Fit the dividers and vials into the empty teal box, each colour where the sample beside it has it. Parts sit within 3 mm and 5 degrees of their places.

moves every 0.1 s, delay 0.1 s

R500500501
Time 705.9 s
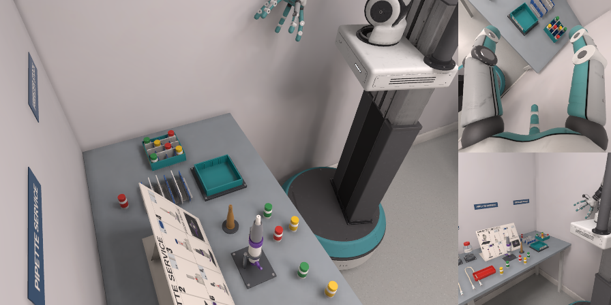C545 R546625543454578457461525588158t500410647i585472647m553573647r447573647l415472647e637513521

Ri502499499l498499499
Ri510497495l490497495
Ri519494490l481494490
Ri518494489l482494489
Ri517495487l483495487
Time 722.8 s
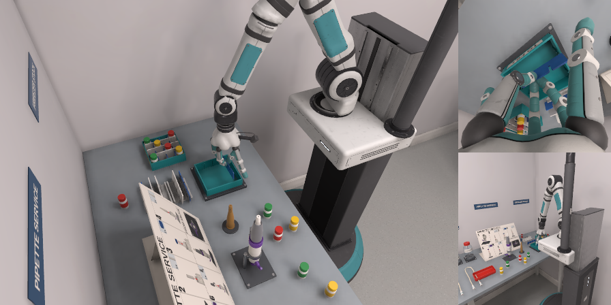C545 R499711457501600494408498461001t500493646i595469643m506508647r494508647l410471645e547560470

R500505501t500508495m494494496l501500500
R500505502
R500504502
hold
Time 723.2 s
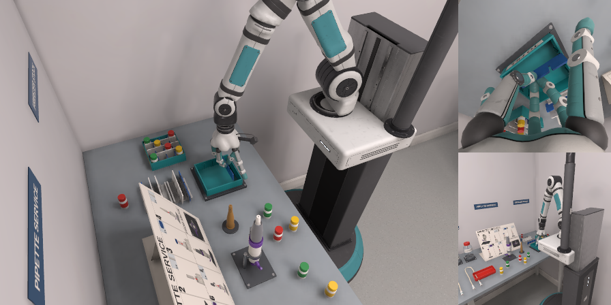C545 R499714457501600493408498462002t500494646i595469643m506508648r494508647l411471645e545561470

R500500502
hold
R500500502
R500500501501500501500
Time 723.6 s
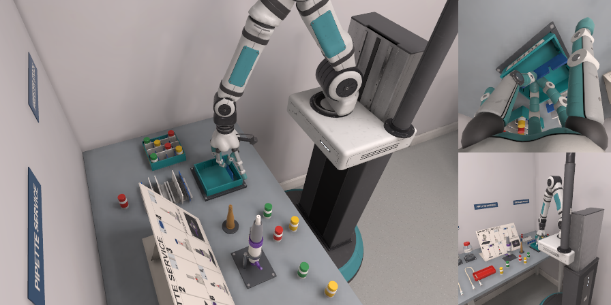C545 R499714457501600493408498462002t500494646i595469643m506508648r494508647l411471645e544561470

R501501500502500501500
R502502499503500501500
R502502499504501502500
R501502500
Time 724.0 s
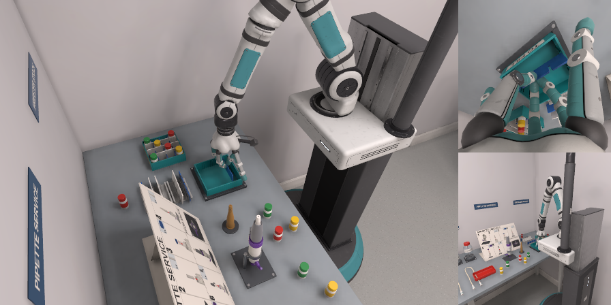C545 R499715457499600497408498462002t500494646i595469643m506508648r494508647l411471645e544561469

R501503500
R501503501
R501502501
R501501501
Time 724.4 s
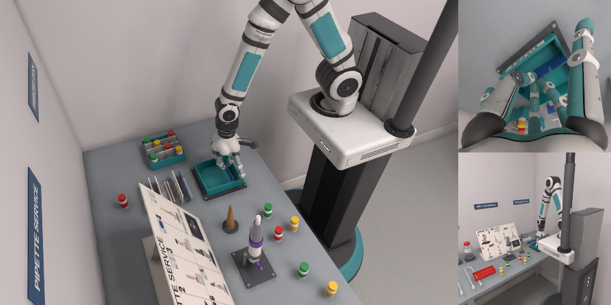C545 R499717457498600498407498462002t500494646i595469643m506508648r494508647l411471645e543562468

hold
hold
R500502501
R500504501
R501506501
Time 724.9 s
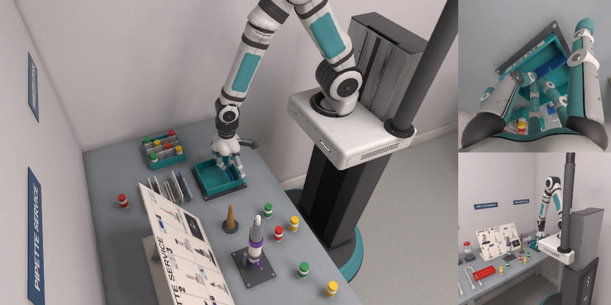C545 R499717457498600498407498462002t500494646i595469643m506508648r494508647l411471645e542563468

R501507501
R501507501
R500506501
R500506501
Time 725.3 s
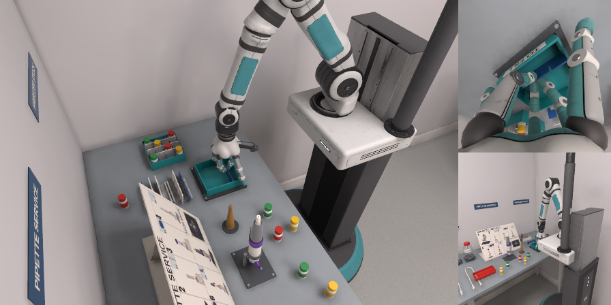C545 R499720457498600498407498462002t500494646i595469643m506508648r494508647l411471645e540564467

R501504500
R501502500
R501501501
hold
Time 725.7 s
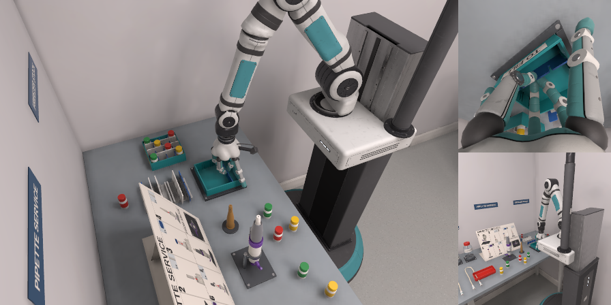C545 R499723457498600498407498462002t500494646i595469643m506508648r494508647l411471645e538566467

hold
Rt500506497i504499497m495496497r505494496
Rt500502499i501500499m498498499r502498499
Rt500499500i501500500m500501500r500501500
hold
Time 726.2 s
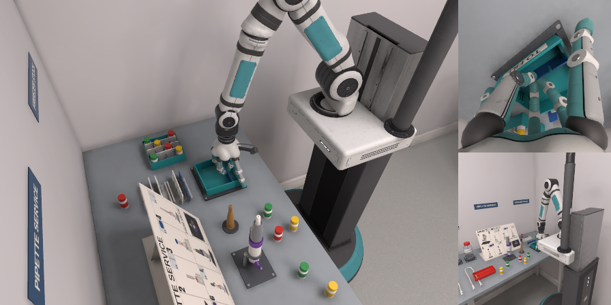C545 R499723457498600498407498462003t500493646i593470645m506508648r493508647l411471645e538566467

Rt500499499m501501499r500501499
Rr500501499
Rt500497500i504499498m501502500r499502500l496499498
Rt500496500i503499498m501502500r499501500
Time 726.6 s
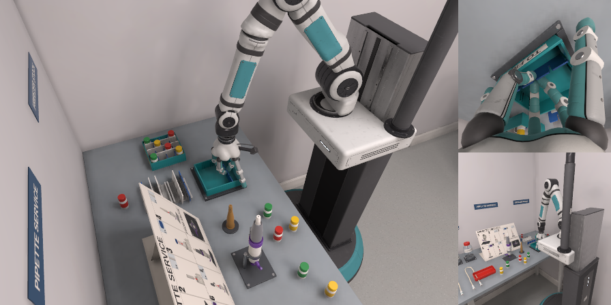C545 R499723457498600498407498462006t500491646i595469643m508510647r493510647l411471645e538566467

Rt500497501i505498496l492497496
Ri509497493m500500499l488496493
R501497501i508497494r501500500l487496492
R501487501i514495489m499499500l488496491
